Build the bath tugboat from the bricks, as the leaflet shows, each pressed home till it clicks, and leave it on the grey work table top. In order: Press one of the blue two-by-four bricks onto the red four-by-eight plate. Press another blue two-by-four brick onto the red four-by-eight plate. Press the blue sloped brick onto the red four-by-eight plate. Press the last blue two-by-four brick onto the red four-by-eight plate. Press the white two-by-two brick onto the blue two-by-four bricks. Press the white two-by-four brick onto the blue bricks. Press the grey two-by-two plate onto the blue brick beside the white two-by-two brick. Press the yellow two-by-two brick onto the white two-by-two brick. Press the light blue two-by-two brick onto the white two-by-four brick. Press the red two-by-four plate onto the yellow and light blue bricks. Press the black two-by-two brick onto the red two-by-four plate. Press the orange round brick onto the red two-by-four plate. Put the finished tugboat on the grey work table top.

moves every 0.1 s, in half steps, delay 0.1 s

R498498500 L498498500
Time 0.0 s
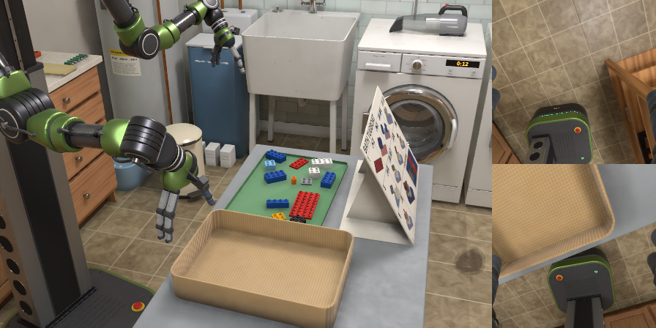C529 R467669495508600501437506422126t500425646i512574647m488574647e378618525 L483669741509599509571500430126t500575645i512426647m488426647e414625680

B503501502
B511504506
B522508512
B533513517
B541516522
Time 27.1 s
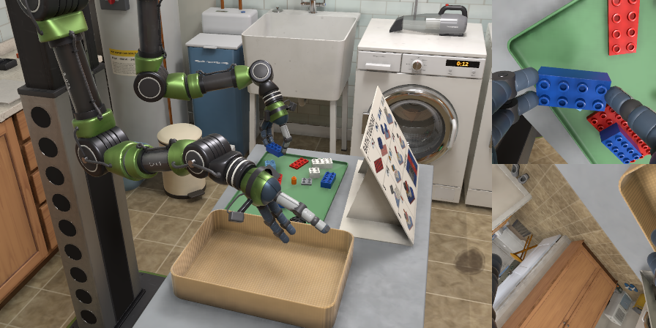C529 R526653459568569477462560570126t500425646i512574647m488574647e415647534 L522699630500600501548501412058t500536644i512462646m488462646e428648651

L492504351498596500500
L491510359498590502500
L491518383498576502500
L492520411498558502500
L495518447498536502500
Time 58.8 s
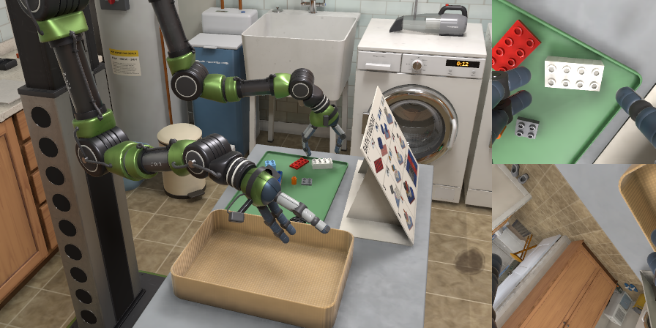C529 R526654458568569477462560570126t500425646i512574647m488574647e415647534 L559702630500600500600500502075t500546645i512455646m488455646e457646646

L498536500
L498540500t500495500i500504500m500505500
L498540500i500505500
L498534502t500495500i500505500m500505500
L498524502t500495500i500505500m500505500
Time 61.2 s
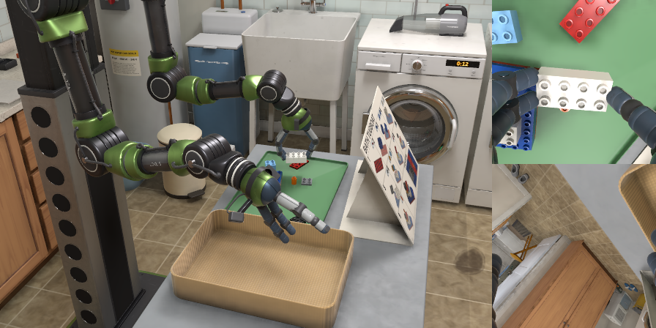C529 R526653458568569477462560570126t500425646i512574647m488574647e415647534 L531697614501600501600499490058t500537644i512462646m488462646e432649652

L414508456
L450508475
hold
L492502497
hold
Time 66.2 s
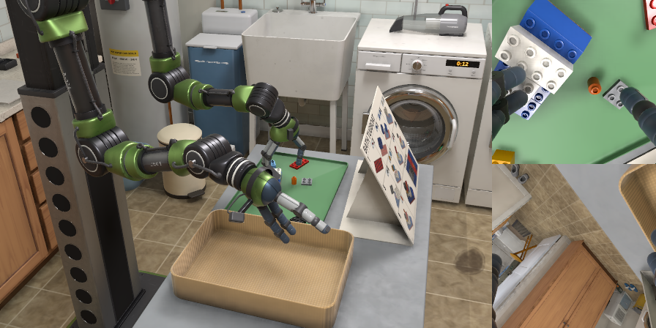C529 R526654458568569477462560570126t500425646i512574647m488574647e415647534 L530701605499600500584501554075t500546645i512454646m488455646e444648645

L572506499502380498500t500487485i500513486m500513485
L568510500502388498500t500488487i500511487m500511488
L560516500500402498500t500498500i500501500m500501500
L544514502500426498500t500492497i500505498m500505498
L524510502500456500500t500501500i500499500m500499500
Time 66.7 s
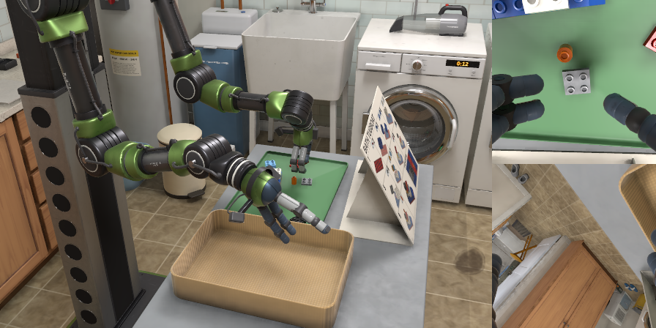C529 R526654458568569477462560570126t500425646i512574647m488574647e415647534 L543704605500600500526500597049t500533634i512467636m488468635e464643633

Lt500492495i500506496m500506496
Lt500488493i500509495m500508496
Lt500484491i500512495m500512495
Lt500504500i500498499m500498500
Lt500510503i500494501m500494501
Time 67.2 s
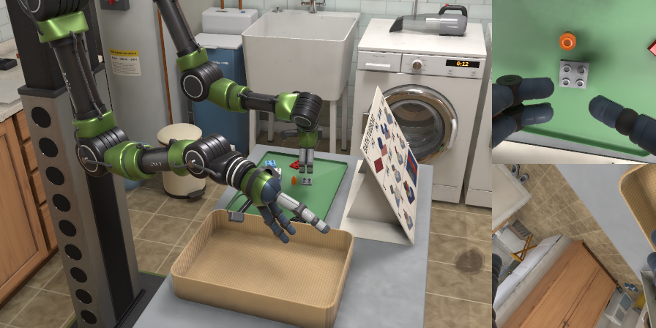C529 R526653458568569477462560570126t500425646i512574647m488574647e415647534 L544704605500600500517500598024t500519625i512478629m488478629e467642632

hold
hold
L500514500
L502530500
L502546500
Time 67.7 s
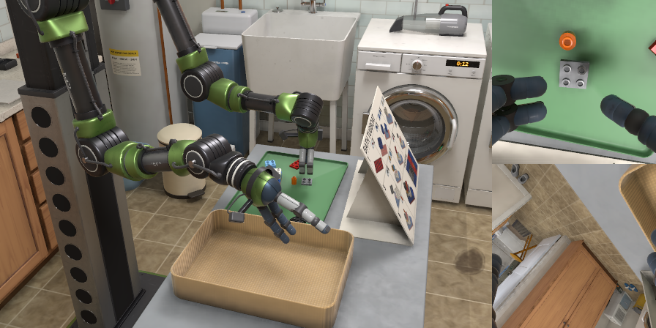C529 R526653458568569477462560570126t500425646i512574647m488574647e415647534 L544706605500600500518500598042t500530629i512471631m488471630e467641632

L502552500
L500552500
L500546500
L498532502500500498500
hold
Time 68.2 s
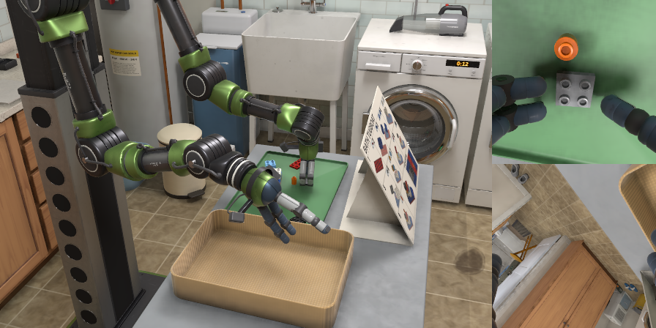C529 R526654458568569477462560570126t500425646i512574647m488574647e415647534 L545716605500600500518500598042t500530629i512471631m488471630e469640630

hold
Lt500496500i500504500m500504500
Lt500495500i500505500m500505500
Li500505500
Lt500495500i500505500m500505500
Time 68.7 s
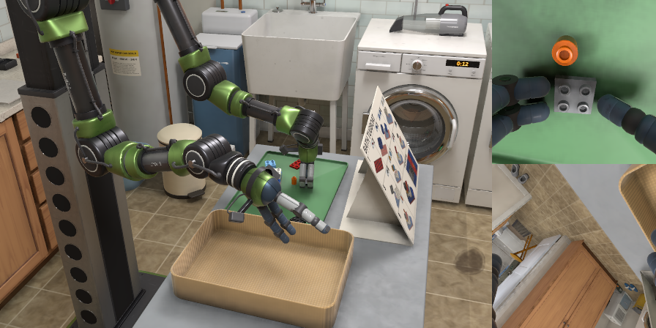C529 R526654458568569477462560570126t500425646i512574647m488574647e415647534 L545717605500600500518500598034t500526629i512475631m488475630e469641631

Lt500495500i500505500m500505500
Li500505500m500505500
Lt500495500i500505500m500505500
Lt500499500i500501500m500501500
Lt500498499i500501499m500501499
Lt500497498i500502499m500501499
Lt500496498i500503499m500503499
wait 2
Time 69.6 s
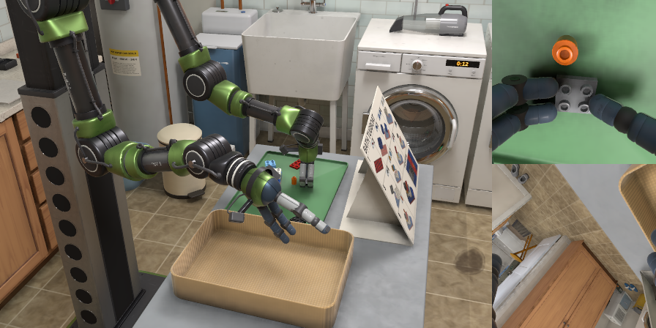C529 R526654458568569477462560570126t500425646i512574647m488574647e415647534 L545716605500600500518500598022t500519628i512480630m488480630e469641631

L498498502
L500492502
L500476502
L498456500500502500500
L488442497500512500500t500498499i500502499
L477438490500528500500
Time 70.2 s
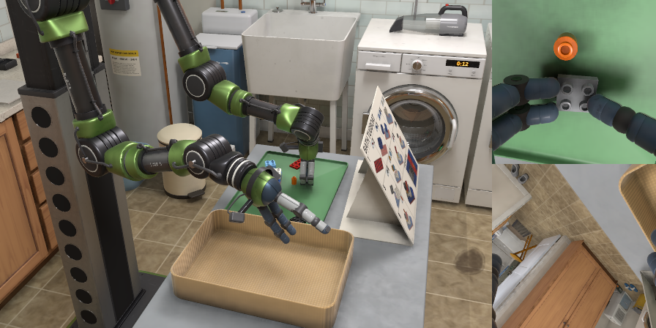C529 R526654458568569477462560570126t500425646i512574647m488574647e415647534 L545712605500600500518500598022t500519628i512481630m488481630e468641631

L460446480500556500500
L442460473500582500500
L429472465500600500500t500497499
L423478465500610500500
L421484463500612500500
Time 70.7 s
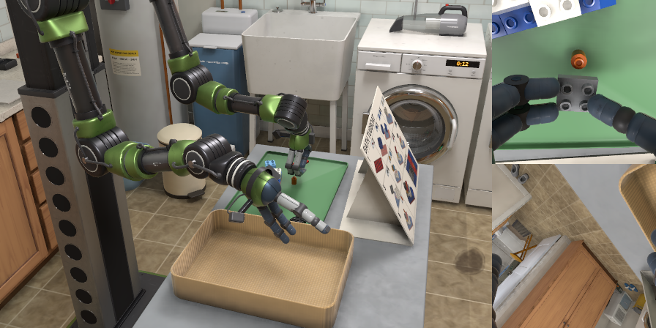C529 R526654458568569477462560570126t500425646i512574647m488574647e415647534 L536703600500600500560500580022t500519628i512481630m488481630e453646638

L421488463500614500500
L421492463498614500500
L423496463498612500500
L431502468498600498500
L444508475498582498500
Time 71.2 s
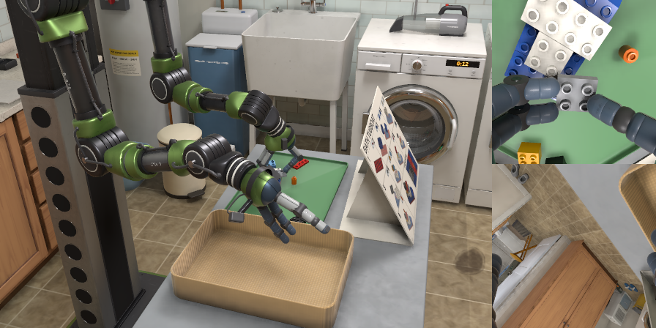C529 R526654458568569477462560570126t500425646i512574647m488574647e415647534 L520702592500600500599500514022t500519628i512481630m488481630e438649649

L463508485498554500500
L481506492
hold
hold
hold
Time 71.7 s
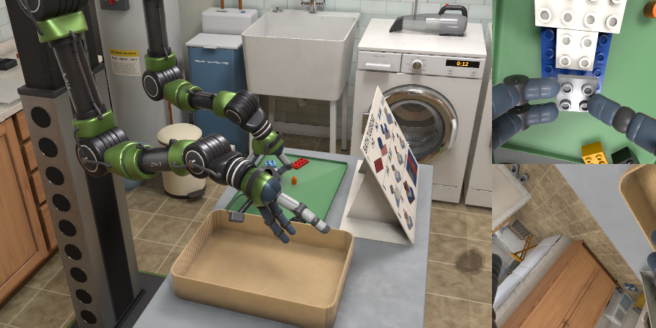C529 R526654458568569477462560570126t500425646i512574647m488574647e415647534 L514703589500600500599500484022t500519628i512481630m488481630e435649652

L498498502
L496500502498500498500
L494504503499498494500
L494510503499498492500
L496518504
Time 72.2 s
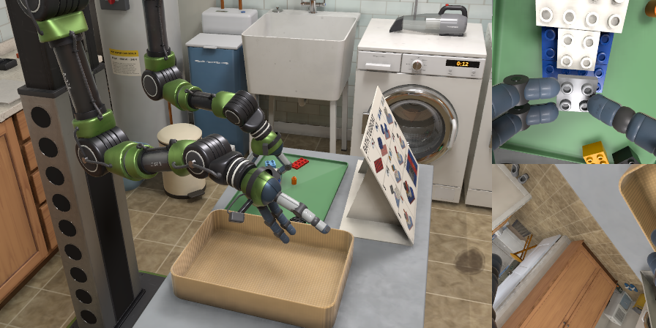C529 R526654458568569477462560570126t500425646i512574647m488574647e415647534 L514704589502600499599498485022t500519628i512481630m488481630e433649653

L498524504
L498524504
L498520504
L498514504
hold
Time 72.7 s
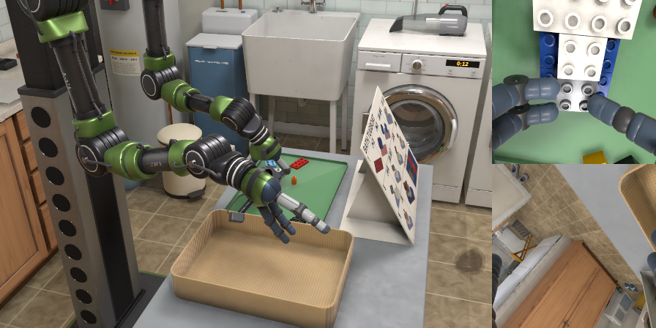C529 R526654458568569477462560570126t500425646i512574647m488574647e415647534 L514708589504600499599496485022t500519628i512481630m488481630e433649654

hold
L500502502
hold
hold
hold
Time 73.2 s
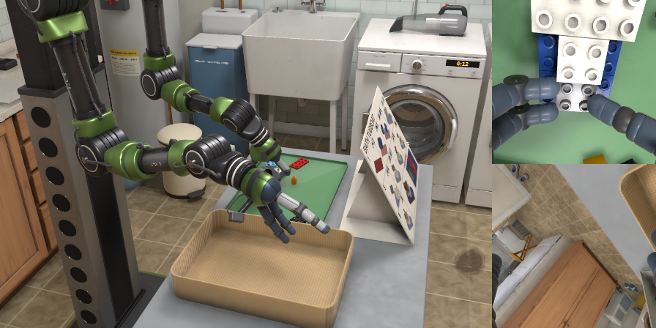C529 R526654458568569477462560570126t500425646i512574647m488574647e415647534 L514709590504600499599496485022t500519628i512481630m488481630e433649654

Lt500495498i500503500m500503499
Lt500490494i500507497m500507497
Lt500485490i500511495m500512495
L498500502t500484490i500513494m500513494
L498502502t500484490
L498504502
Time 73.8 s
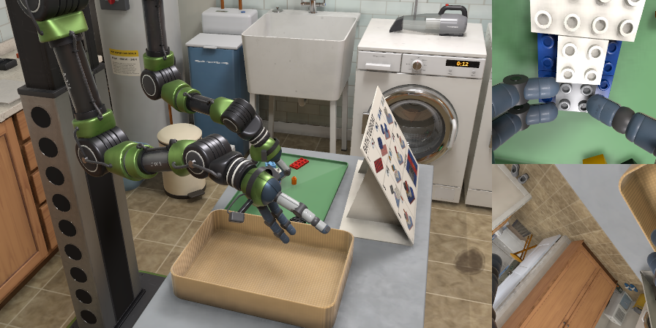C529 R526654458568569477462560570126t500425646i512574647m488574647e415647534 L514709590504600499599496485021t500518628i512480631m488480631e433649654

L498508502
L498510502
L498516502
L498520502
L498518502
